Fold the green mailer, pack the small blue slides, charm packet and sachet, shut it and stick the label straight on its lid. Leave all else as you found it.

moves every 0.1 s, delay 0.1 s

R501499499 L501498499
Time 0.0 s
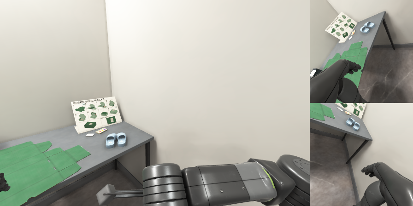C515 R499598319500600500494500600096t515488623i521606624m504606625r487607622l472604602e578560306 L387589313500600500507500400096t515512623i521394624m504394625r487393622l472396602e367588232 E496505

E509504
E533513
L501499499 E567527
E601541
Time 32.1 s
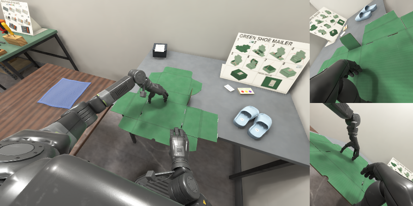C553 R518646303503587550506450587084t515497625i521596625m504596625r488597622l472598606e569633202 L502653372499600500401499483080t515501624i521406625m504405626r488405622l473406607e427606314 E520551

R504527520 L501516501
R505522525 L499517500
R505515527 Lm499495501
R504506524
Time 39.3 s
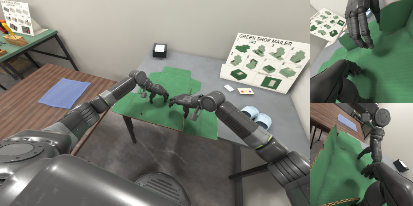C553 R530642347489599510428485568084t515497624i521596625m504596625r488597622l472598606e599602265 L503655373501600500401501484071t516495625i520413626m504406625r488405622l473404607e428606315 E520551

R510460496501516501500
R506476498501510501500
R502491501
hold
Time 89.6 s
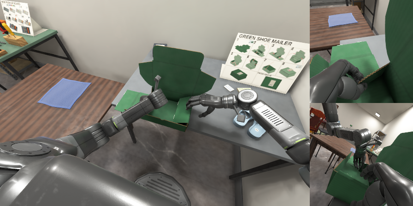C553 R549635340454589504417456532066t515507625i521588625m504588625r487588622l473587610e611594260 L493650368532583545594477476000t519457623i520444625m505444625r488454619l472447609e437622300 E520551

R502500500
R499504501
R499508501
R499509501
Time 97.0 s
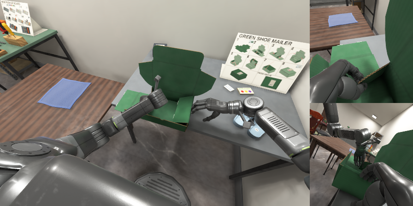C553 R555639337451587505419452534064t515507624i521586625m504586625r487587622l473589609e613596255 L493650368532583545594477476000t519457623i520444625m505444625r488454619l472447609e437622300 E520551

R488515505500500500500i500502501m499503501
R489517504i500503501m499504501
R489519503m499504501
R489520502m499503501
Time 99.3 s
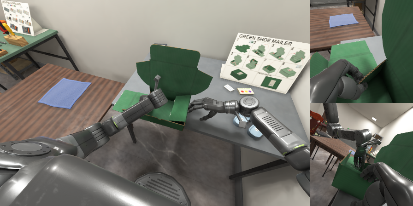C552 R552639338450586505419451533065t515507624i519587626m504586626r487587622l473589609e611597257 L492650368531584546595478477000t520457623i520443625m505444625r488454619l472447609e437622300 E520551

R503491500496500491500i500490500
R494486503497500492500i502506500
R490488504497499493500i503509500
R493493503i502508500
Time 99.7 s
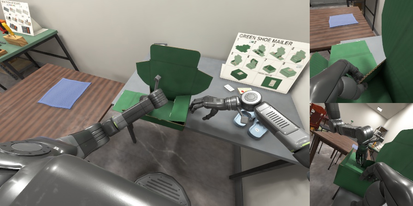C553 R553636337459591502415461535059t515507624i518577626m504586626r487587622l473589609e613592258 L492650368531584546595478477000t520456623i520443625m505444625r488454619l472447609e437622300 E520551

hold
hold
hold
hold
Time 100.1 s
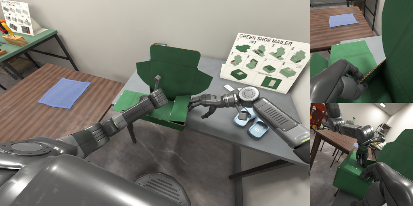C553 R551634338464593500413466535064t515507624i521586626m504586626r487587622l473589609e613590260 L492650368531584546595478477000t520456623i520443625m505444625r488454619l472447609e438622300 E520551

hold
hold
hold
R495502503501500502500
R491504505503500505500
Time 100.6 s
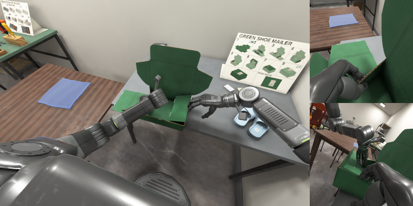C553 R551634338464593500413466535064t515507624i521586626m504586626r487587622l473589609e613590260 L492650368530584546595478477000t520456623i520443625m505444625r488454619l472447609e438622300 E520551

R490507505503499505500
R493509504501499503500
R496512502500500501500m500506501
R498515501m499508502e497503501
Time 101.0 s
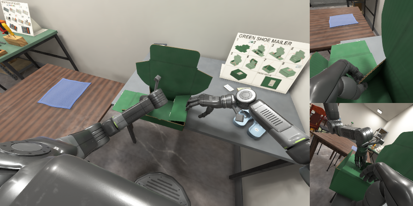C552 R548635340457590503415459533061t515507624i521586626m505580623r487587622l473589609e611593261 L492650368530584546595478477000t520456623i520443625m505444625r488454619l472447609e437622300 E520551

R501515500m499509503
R505515499m498509504
R508514497m498508505
R510513497m497506504
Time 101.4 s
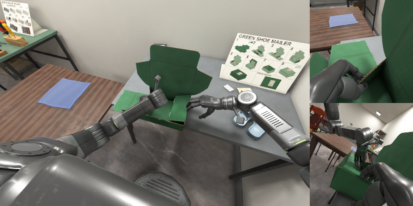C552 R550637339456590505416457533065t515507624i521587626m505588623r487588622l473589609e611594260 L492651369530584546595478477000t520456623i520443625m505444625r488454619l472447609e438622300 E520551

R511513496
R511513497m497497503
R511512497m497491502
R510512498m497485502
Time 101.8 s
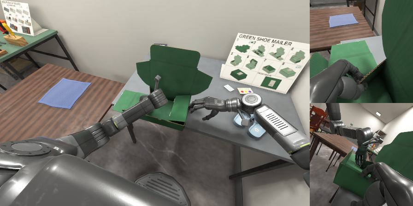C552 R554638338456589505416457532072t515507624i521586626m505602626r487587622l473589609e612595257 L492650368531584546595478477000t520456623i520443625m505444625r488454619l472447609e438622300 E520551

R508511499m497479501
Rm498474500
Rm498469500
Rm498466499
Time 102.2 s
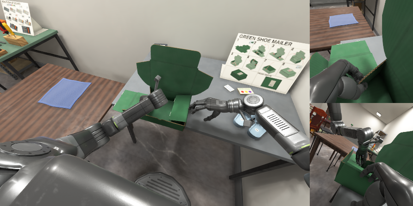C552 R556639337455589504416456532074t515507624i521586626m504606626r487587622l473589609e613595257 L492651368531583546595478477000t520456623i520443625m505444625r488454619l472447609e438622300 E520551

Rm498464497
Rm499462496
Rm499461495
R505513499m499463495
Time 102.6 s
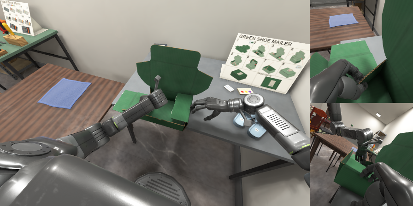C552 R556638337455589505416456531070t515507624i521586626m504598625r487587622l473589609e613595257 L492651368531583546595478477000t520456623i520443625m505444625r488454619l472447609e438622300 E520551

Rm499473495
Ri501510500r500505500
Ri501515500m500481497r500508501
Ri501518500m500483498r500511501
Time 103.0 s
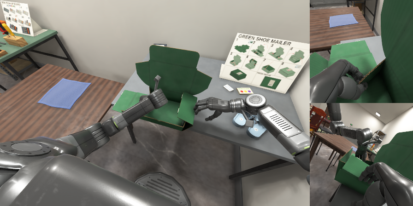C552 R557638337455589505416456532054t515507625i520574625m504579623r488580621l473589609e613594256 L492651369530584546595478477000t520456622i520443625m505444625r488454619l472447609e437622300 E520551

Ri501521500m500485499r500512501
Ri501523499m499486500r500513501
Ri501524499m499486500r500514500
R496512501i501523498m499487500r499513500
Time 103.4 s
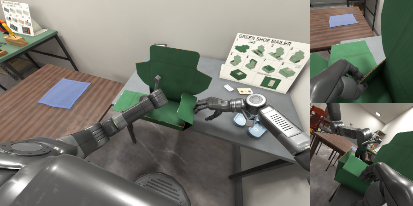C552 R557638337456589506416456533058t515507625i521587625m504574623r488587622l473589609e613594256 L492651369530584546595478477000t520456623i520443625m505444625r488454619l472447609e437622300 E520551

R494506501497499498500t500494500i500504500m499500502r499514500l500505498
R493500500499500499500t500490500m499513504r499516499l500509497
R492495499501503500500i499497502m499518504r499516498
R492493496502508500500m499523504r500502500
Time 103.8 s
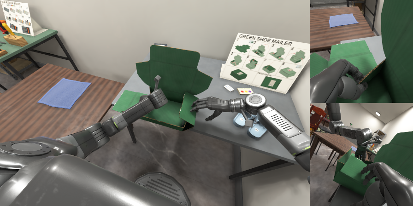C553 R556636337456589506416456533070t515500625i521598625m503573624r487602621l472596607e614594255 L492651368531584546595478477000t520456623i520443625m505444625r488454619l472447609e437622300 E520551

R492494494503513500500m500521502r500494501e515497477
R492492492504517500500i500499500m501517500r501491502
R492493491505518500500m502510499
R492493491505519500500m502503499r500498500
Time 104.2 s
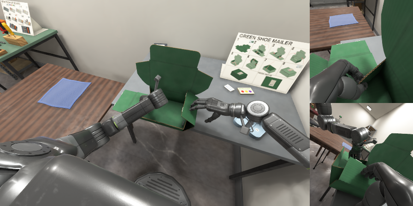C553 R553633334458589519425454547085t515497624i521597626m503599627r488598622l473596607e619593246 L492650368531584546595478477000t520456623i520443625m505444625r488454619l472447609e438622300 E520551

R492495491505519500500m501498499
R491496490504518500500m500497499
R491497492502514500500m500497500
R491497493501510501500
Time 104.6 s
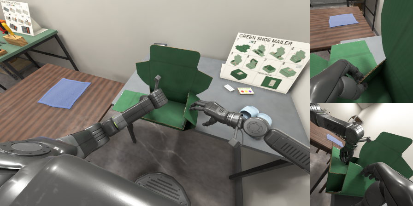C553 R551632331465587534437451560085t515497624i521597626m504598625r487597621l473596607e625588238 L492650368531584546595478477000t520456623i520443625m505444625r488454619l472447609e438622300 E520551

R491499494500509501500m500499500
R492501493500509500500
R490501492500512500500
R488500489500517500500
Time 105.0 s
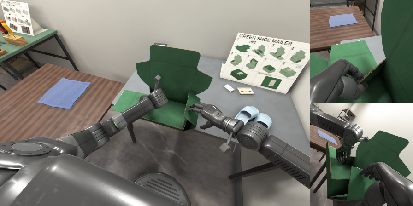C553 R547631328469587539446450568084t515497624i521597626m504596625r487597621l473596606e624592233 L492650368531584546595478477000t520456623i520443625m505444625r488454619l472447609e438622300 E520551

R486500488500520500500
R486500488500521499500
R486501492500521499500
R485502497500521499500
